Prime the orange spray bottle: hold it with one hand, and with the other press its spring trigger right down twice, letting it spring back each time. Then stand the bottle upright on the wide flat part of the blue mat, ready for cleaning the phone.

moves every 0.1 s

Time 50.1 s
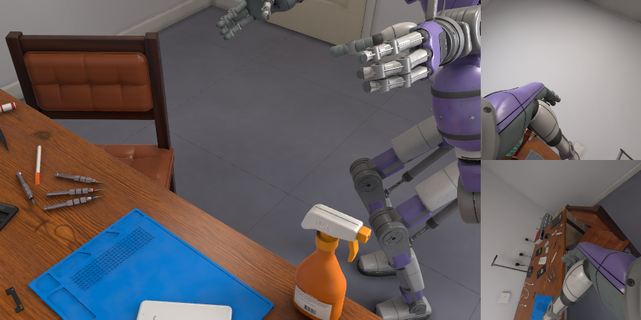C540 R504623513455516412422541548096t515488623i521606624m504606625r487607622e545630612 L535579394402514486492538592096t515512623i521394624m504394625r487393622e605652407

Lr500501500
L503504496500502499500t500499500r500505500
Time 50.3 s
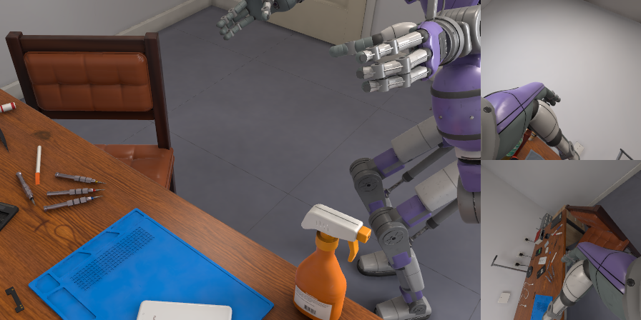C540 R504623513455516412422541548096t515488623i521606624m504606625r487607622e545630612 L535579394402513486492538592096t515512623i521394624m504394625r487393622e605652407

L507509490501504497500t500491502i500505501m500503500r500506500
L513516482502507494500t500498501i500502501r500502500
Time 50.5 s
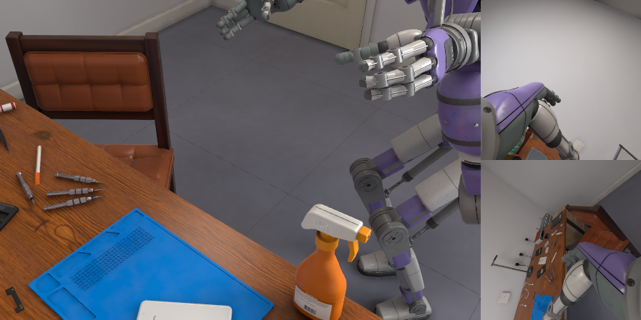C540 R504623513455516412422541548096t515488623i521606624m504606625r487607622e545630612 L536581392402516490497538593096t515507624i521398625m504395625r488398622e606654408

L517522475502509493500t500495501i500505501m500505500r500505500
L521528470503511492500t500497500i500505500m500505500r500504500
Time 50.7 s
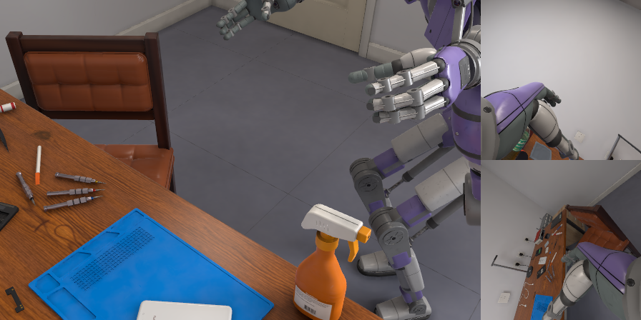C540 R504623513455516412422541548096t515488623i521606624m504606625r487607622e545630612 L539585388402521495503537593095t515507624i521398625m504397625r488399622e609657411

L523532467504513491500t500496500m500505500
L524533467504513491500t500494501i500502500m500502500
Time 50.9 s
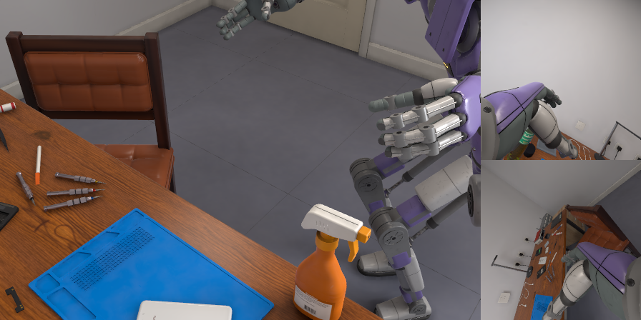C540 R504623513455516412422541548096t515488623i521606624m504606625r487607622e545630612 L545594379404528508517532593086t515503624i521403625m504401625r488402622e613660413

L523534468504513492500t500484501i500508501m500505500
L522536469504513492500t500501500i500501500m500502500
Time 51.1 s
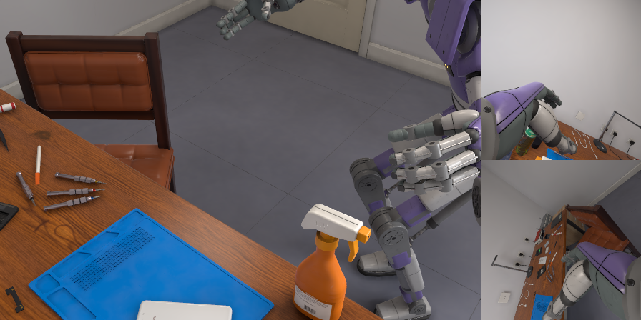C540 R504623513455516412422541548096t515488623i521606624m504606625r487607622e545630612 L550601373407533517528529592075t515495626i521407626m504403625r488402622e617661414

L521539469505513492500i500498500m500501500
L518540471505513493500
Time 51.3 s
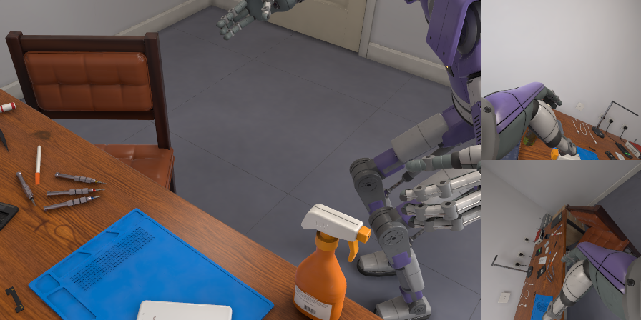C540 R504623513455516412422541548096t515488623i521606624m504606625r487607622e545630612 L553608369410537525535525590081t515500625i521405626m504404625r488402622e619661414

L516543473506513494500
L513545475506513494500
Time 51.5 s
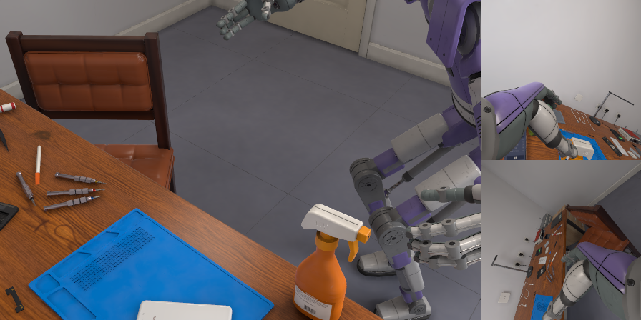C540 R504623513455516412422541548096t515488623i521606624m504606625r487607622e545630612 L557617363415539535545519587085t515503625i521403626m504403625r488402622e621661414

L510547477507513495500
L505550481507512496500
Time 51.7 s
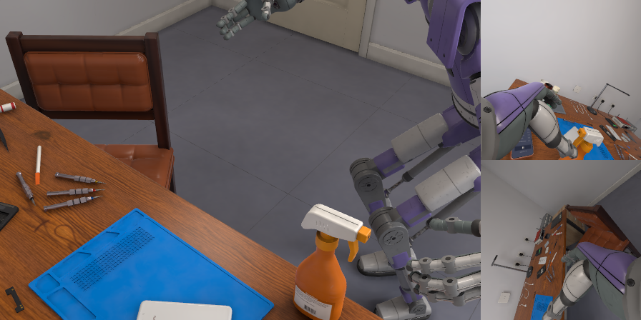C540 R504623513455516412422541548096t515488623i521606624m504606625r487607622e545630612 L559626359420540545554514583085t515503625i521403626m504403625r488402622e622659413

L499552485507512497500
L492550491507511498500
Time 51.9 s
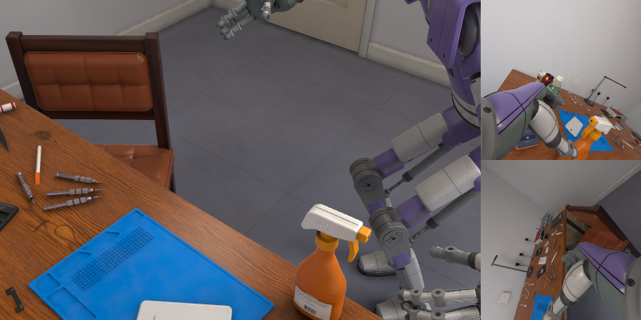C540 R504623513455516412422541548096t515488623i521606624m504606625r487607622e545630612 L559639355427538556563507577085t515503625i521403626m504403625r488402622e622658412

L487547495507510499500
L485540499506509499500
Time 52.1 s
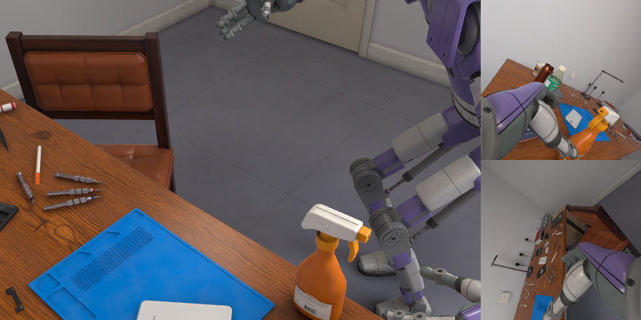C540 R504623513455516412422541548096t515488623i521606624m504606625r487607622e545630612 L557649355431535564569503573085t515503625i521403626m504403625r488402622e621657411

L486530501504506499500
L490519501502503499500
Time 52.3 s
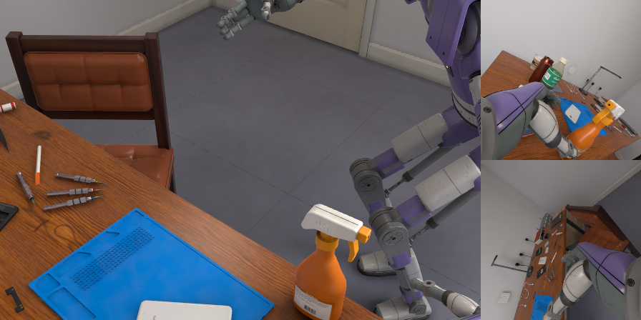C540 R504623513455516412422541548096t515488623i521606624m504606625r487607622e545630612 L554653355434534567571501570085t515503625i521403626m504403625r488402622e618656410

L496508501501501499500
hold
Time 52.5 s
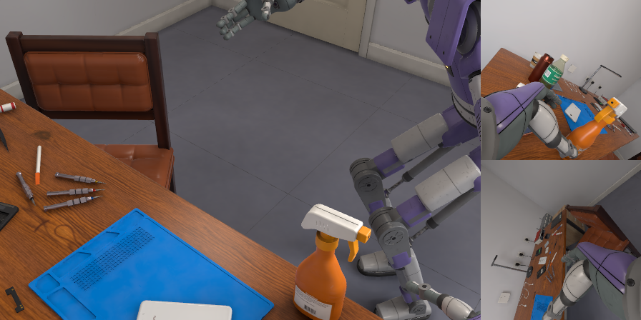C540 R504623513455516412422541548096t515488623i521606624m504606625r487607622e545630612 L553656356435534568572500569085t515503625i521403626m504403625r488402622e618656410

hold
L499501501
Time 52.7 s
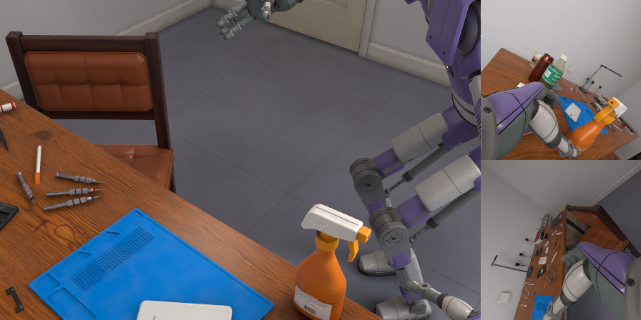C540 R504623513455516412422541548096t515488623i521606624m504606625r487607622e545630612 L553655356435534568572500569086t515503625i521403626m504403625r488402622e618656410

L493504506
L486508512
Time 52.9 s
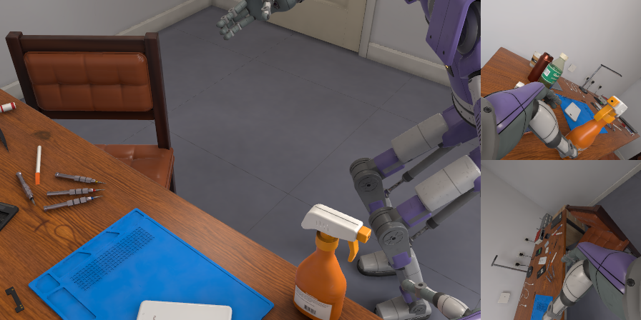C540 R504623513455516412422541548096t515488623i521606624m504606625r487607622e545630612 L552657357435534568572500569086t515503625i521403626m504403625r488402622e618657410

L478512519
L474515523e488521519
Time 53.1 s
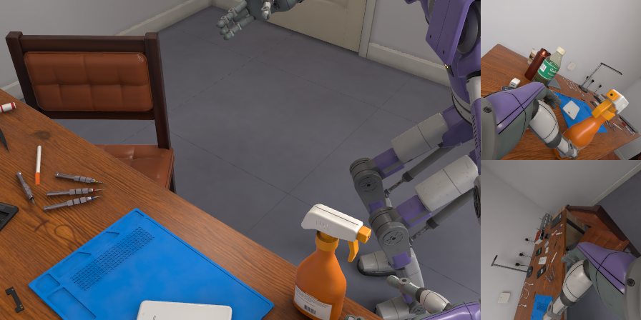C540 R504623513455516412422541548096t515488623i521606624m504606625r487607622e545630612 L547659362435535568572500569086t515503625i521403626m504403625r488402622e616661413

L473515524
L474514524
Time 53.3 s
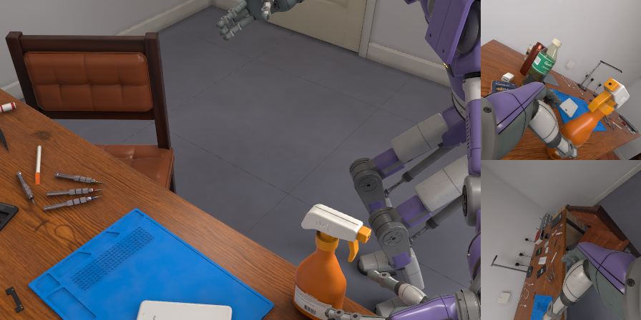C540 R504623513455516412422541548096t515488623i521606624m504606625r487607622e545630612 L541663367435534568572500569086t515503625i521403626m504403625r488402622e614665417

L476513523
L478511522
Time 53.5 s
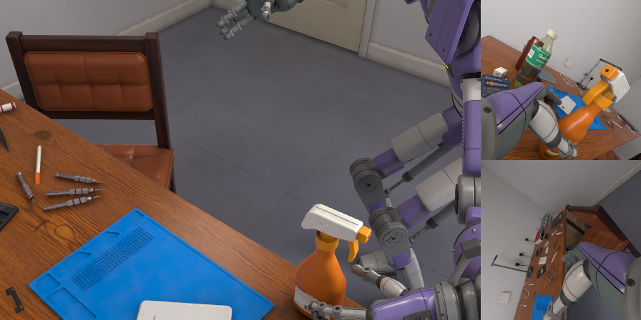C540 R504623513455516412422541548096t515488623i521606624m504606625r487607622e545630612 L538664370435534568572500569086t515503625i521403626m504403625r488402622e612668421

L481510519
L486507514
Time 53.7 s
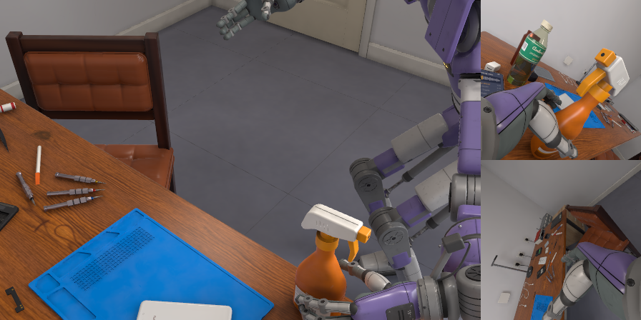C540 R504623513455516412422541548096t515488623i521606624m504606625r487607622e545630612 L533667376435534568572500569086t515503625i521403626m504403625r488402622e611671424

L493504507
hold
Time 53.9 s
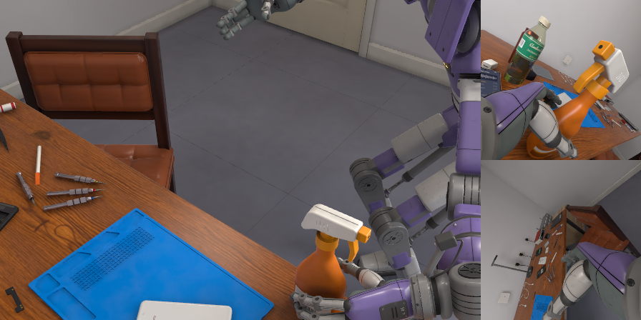C540 R504623513455516412422541548096t515488623i521606624m504606625r487607622e545630612 L531668377435534568572500569086t515503625i521403626m504403625r488402622e610672426

hold
L500500500
Lt500499500i500501500m500503500r500503500
Lt500493500i500507500m500508500r500509500
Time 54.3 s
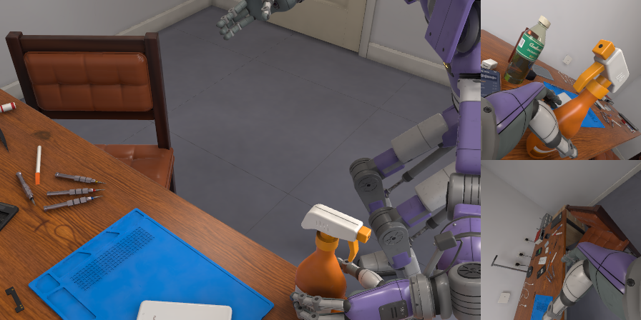C540 R504623513455516412422541548096t515488623i521606624m504606625r487607622e545630612 L531668377435534568572500569085t515503625i521403626m504404625r488403622e610672426

Lt500489500i500510500m500512500r500512500
Lt500490500i500510500m500512500r500512500
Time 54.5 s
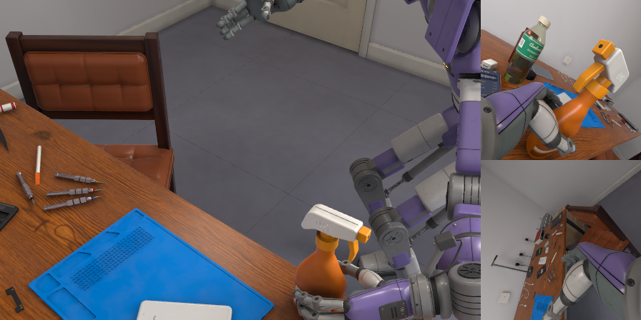C540 R504623513455516412422541548096t515488623i521606624m504606625r487607622e545630612 L531668377435534568572500569072t515497625i521409626m504411625r488410622e610672426

Lt500490500i500510500m500512500r500512500
Lt500490500i500510500m500512500r500512500
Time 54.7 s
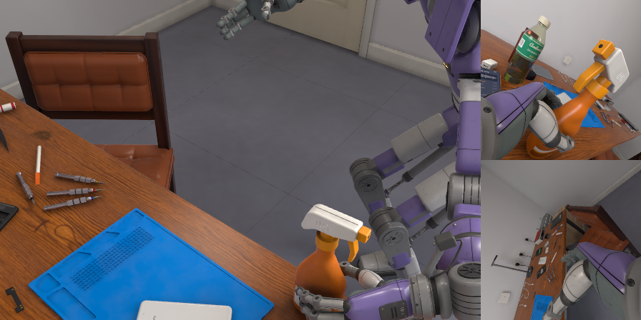C540 R504623513455516412422541548096t515488623i521606624m504606625r487607622e545630612 L531668377435534568572500569056t515490625i521417626m504420625r488420622e610672426

Lt500491500i500510500m500512500r500512500
Lt500504500i500512500m500505500r500505500
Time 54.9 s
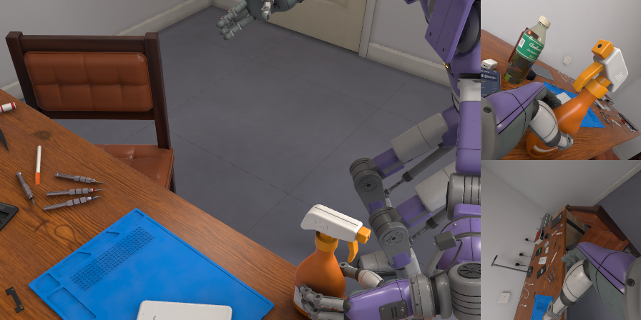C540 R504623513455516412422541548096t515488623i521606624m504606625r487607622e545630612 L531668377435534568572500569048t515488625i521423626m504426626r488427622e610672426

Lt500497499i500502499m500501499r500503500
Lt501483497i500505498m500503498
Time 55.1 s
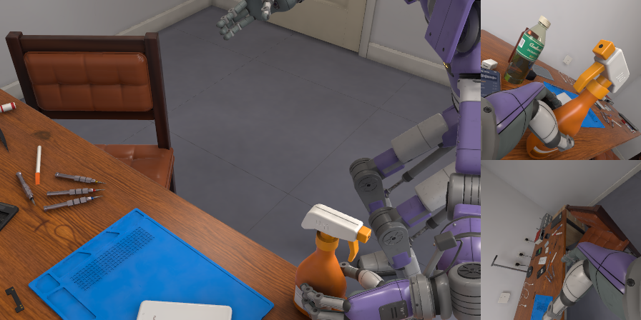C540 R504623513455516412422541548096t515488623i521606624m504606625r487607622e545630612 L531668377435534568572500569049t515490625i521426626m504426625r488427622e610672426

Lt502469494i500510497m500506498r500504499
Lt502469493i500513497m500508498r500505499
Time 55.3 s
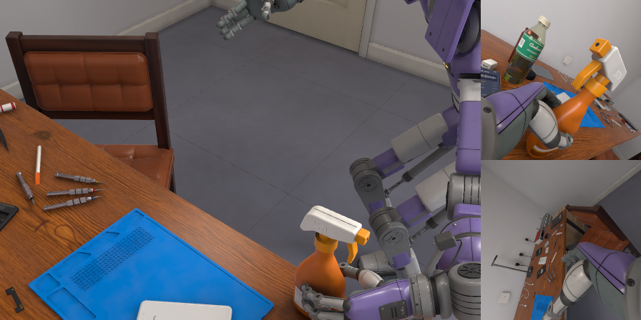C540 R504623513455516412422541548096t515488623i521606624m504606625r487607622e545630612 L531668377435534568572500569045t516486624i521425625m504426625r487427622e610672426

Lt502468492i499517496m500513497
Li499518496
